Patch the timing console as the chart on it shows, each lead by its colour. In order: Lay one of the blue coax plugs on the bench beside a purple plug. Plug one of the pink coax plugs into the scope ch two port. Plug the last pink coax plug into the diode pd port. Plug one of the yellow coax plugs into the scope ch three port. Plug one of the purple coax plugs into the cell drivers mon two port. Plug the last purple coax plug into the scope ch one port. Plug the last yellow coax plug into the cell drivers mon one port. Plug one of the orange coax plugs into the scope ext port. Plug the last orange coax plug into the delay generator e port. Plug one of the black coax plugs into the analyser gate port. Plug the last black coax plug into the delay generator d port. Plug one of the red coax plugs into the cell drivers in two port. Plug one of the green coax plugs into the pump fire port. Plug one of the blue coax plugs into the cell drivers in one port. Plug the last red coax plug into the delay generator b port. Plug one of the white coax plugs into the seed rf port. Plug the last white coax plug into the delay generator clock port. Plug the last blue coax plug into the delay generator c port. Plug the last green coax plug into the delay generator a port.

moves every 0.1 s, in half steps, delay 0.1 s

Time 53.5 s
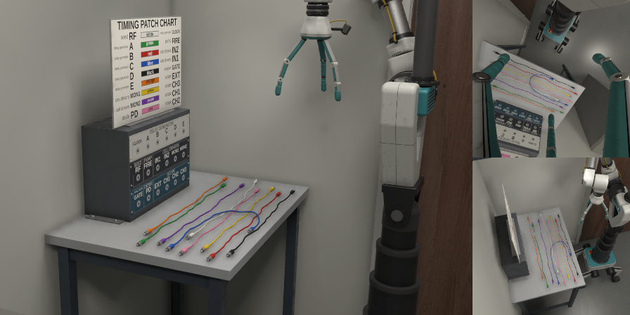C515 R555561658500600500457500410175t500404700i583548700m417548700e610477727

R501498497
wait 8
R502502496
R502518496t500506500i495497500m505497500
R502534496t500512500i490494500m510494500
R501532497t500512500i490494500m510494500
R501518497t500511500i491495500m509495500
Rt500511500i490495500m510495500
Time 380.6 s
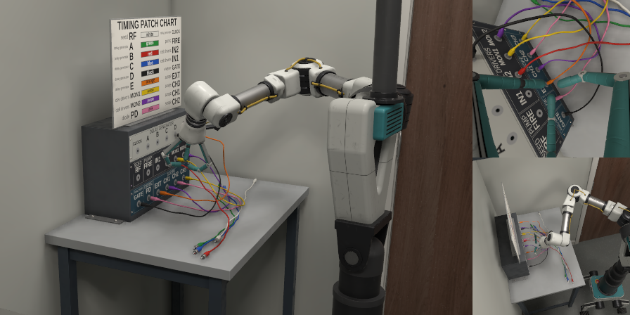C515 R464630692478586547499548412024t500482668i516509668m484509668e557557706

R521536357476444485500
R523536355477444480500
R524536357479444479500
R527536356480444477500
R530534356483444477500
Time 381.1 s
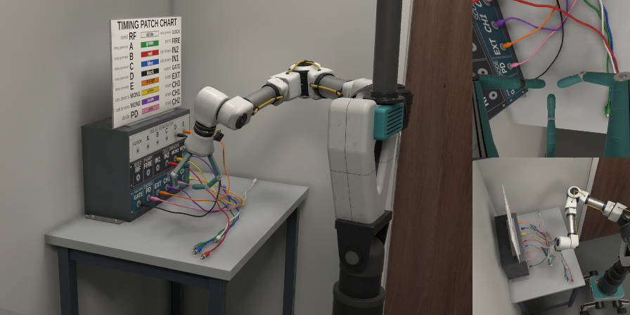C515 R468638661475594522539530413024t500482668i516509668m484509668e554559704

R530534356486444477500
R530534359488444474500e436508460
R528532368490446475500e433506455
R527530375493450475500
R525528383496452478500
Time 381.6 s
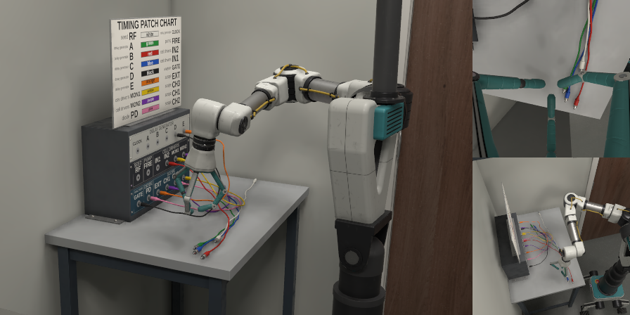C515 R475646630487599504575512434024t500482668i516509668m484509668e541561697

R521524394497456479500
R516516427498470485500
R509508460
hold
hold
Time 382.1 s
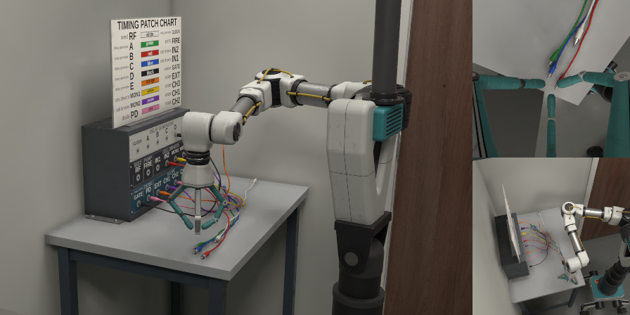C515 R479651611500600500590500457024t500482668i516509668m484509668e529563686

hold
hold
hold
R500500500
hold
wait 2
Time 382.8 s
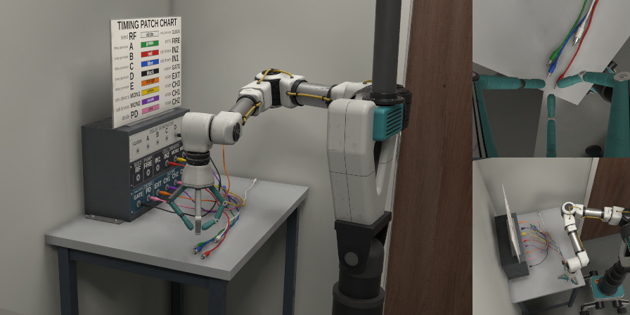C515 R479651611500600500590500457024t500482668i516509668m484509668e529564686

R506516529502508501500
R512536556502516501500
R516554573502520501500
R517560563500516500500
R511554539500510500500
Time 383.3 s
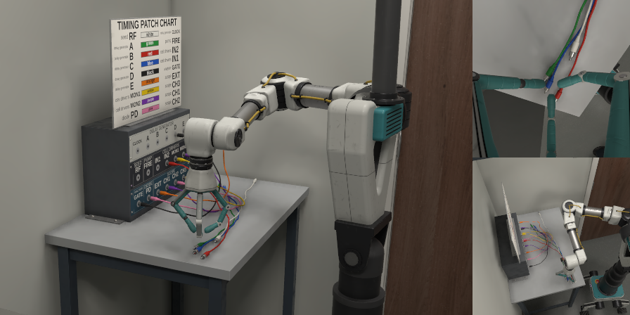C515 R481657620500600500586500450024t500482668i516509668m484509668e534566691

R504546517
R499534504
R494524500
R489514504
R485506508
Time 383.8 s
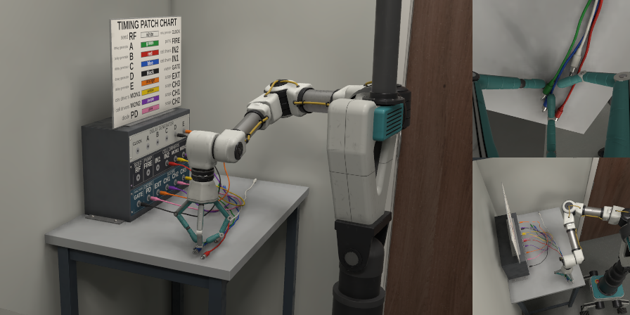C515 R481666624500600500585500447023t500482668i516509668m485509666e537572693

R482504511
R481504510m498501503
R485508508m497500504
R492512503m496501505
hold
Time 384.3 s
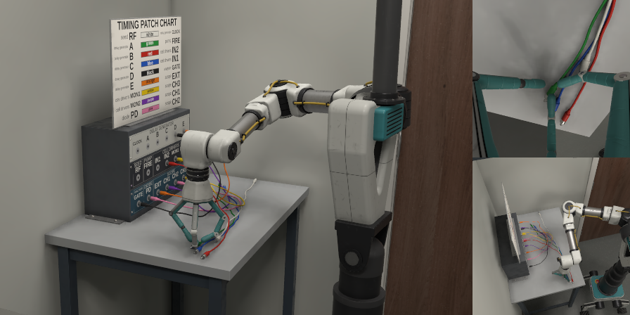C515 R478666626500600500585500447022t500482668i516509668m487508664e537572693

Rm495501507
Rm494502508
Ri499499500m493502509
hold
Rm492503510
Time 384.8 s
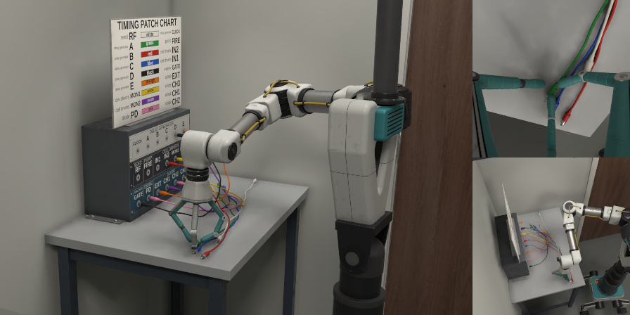C515 R478666626499600499585500447022t500482668i516509667m487507664e537572693

Rm491504511
Rm490506511
hold
R503510500m489507512e500496500
R503500497i499499500m488508512
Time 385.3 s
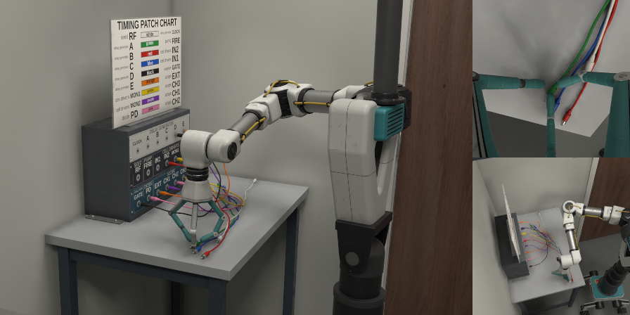C515 R477666626499600499585500447021t500482668i516509668m487506664e537572693

R501492496502500501500
R504490493i500501500m488508511
R508492494500502500500i500501500m488507509
R514496493501504498500m491505506
R515498495503506497500m499500500
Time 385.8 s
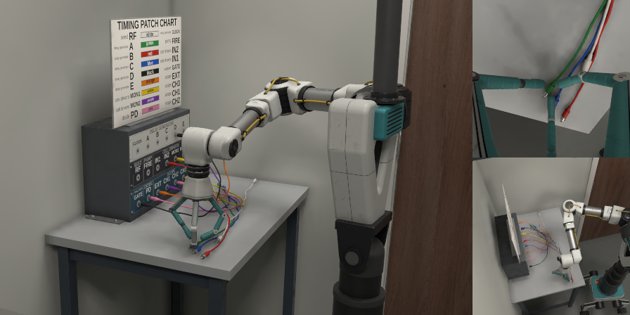C515 R478664626499600499585501447030t500482668i515509668m476514676e537570693

Rm508495493
R507496495m509495492
hold
hold
hold
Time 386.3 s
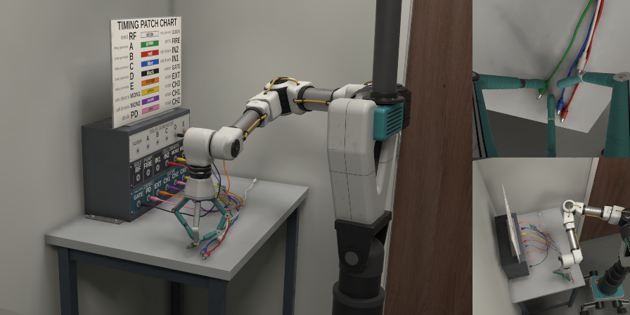C515 R480664626500600500583500445024t500482668i515509668m484509668e537570693

hold
hold
hold
hold
hold
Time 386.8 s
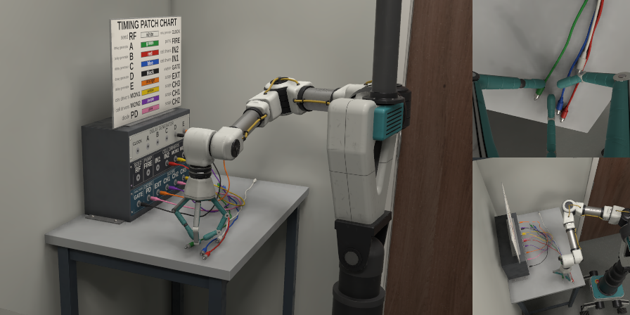C515 R480664626500600500583500445024t500482668i515509668m484509668e537570693

hold
hold
hold
hold
hold
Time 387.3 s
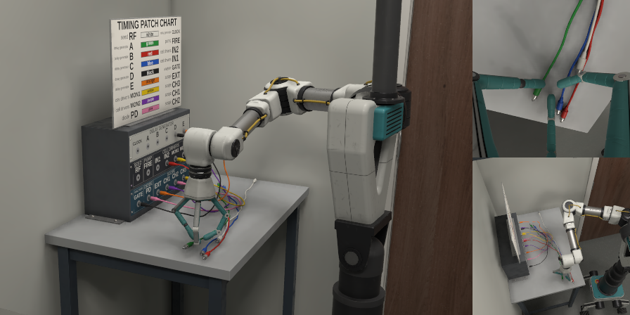C515 R480664626500600500583500445024t500482668i515509668m484509668e537570693

hold
R500498497
R494498495500498500500
R485500493500496500500
R481502491500494500500
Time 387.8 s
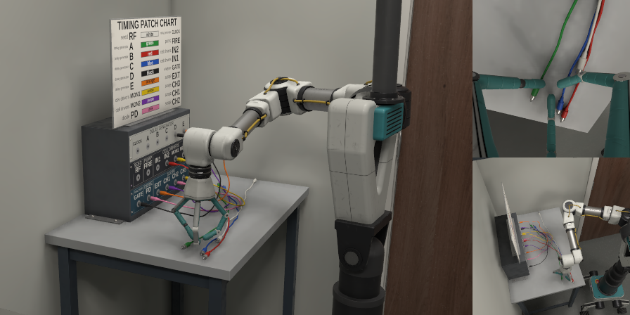C515 R479664625500600500584500445024t500482668i515509668m484509668e537570693

R482506493
R490510494
R497514495
R500514497
R501514498
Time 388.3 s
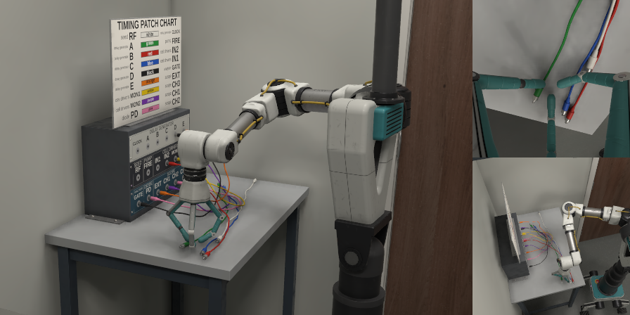C515 R476666625500600500585500447023t500482667i515509668m484509668e535571691

hold
hold
hold
R501498496t500497503
R500488497502500501500
R498482496
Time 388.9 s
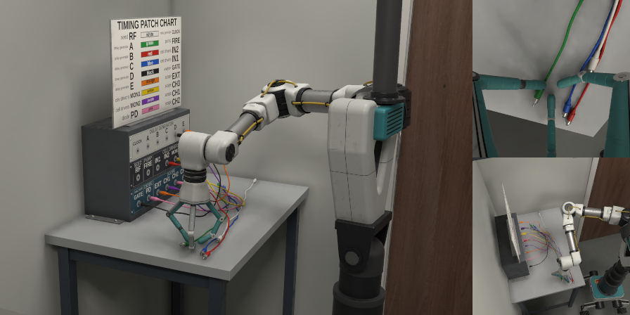C515 R476667625499600500585501447022t500484666i515509668m484509668e535572692

R497480497502498501500t500498503
R492482491500494500500t500501500
R488484484498490499500t500501499
R482486479498488499500
R478486476501486498500t500500499
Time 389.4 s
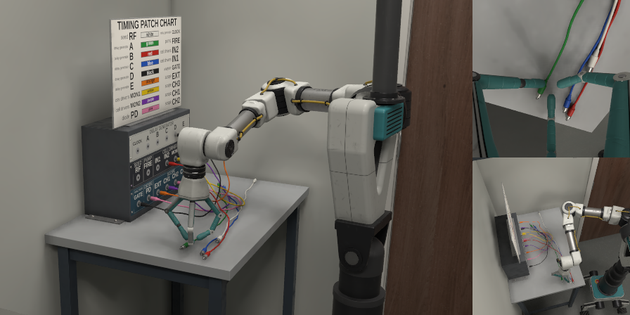C515 R475663624499600500586501449024t500482668i515509668m484509668e534570691

R478488476501484498500
R478488476501486498500
R486492483500490500500
R492494491
hold
